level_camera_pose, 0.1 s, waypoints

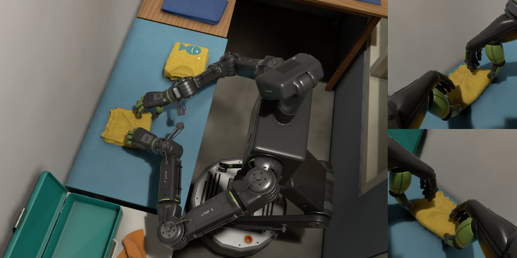R -97 1402 782, -29 95 -14, -95 -30 -1, 39, tips 15 20 124, 21 74 126, 4 74 126, -13 74 121, -28 76 109. L -114 1399 674, -21 94 27, 84 32 -44, 38, tips 15 -20 124, 21 -74 126, 4 -73 126, -12 -74 122, -28 -76 109. Base. Camera 2234, 6 89 46, 100 -7 0
R476850445471595486405470499039t500500500i500500500m500500500r500500500l500500500 L471850419479594527584532456038t500500500i500500500m500500500r500500500l500500500 B500500500

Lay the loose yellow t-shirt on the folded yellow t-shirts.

R477851445471594486405470498039t500501500i500499500 L472851418479594527584532456039
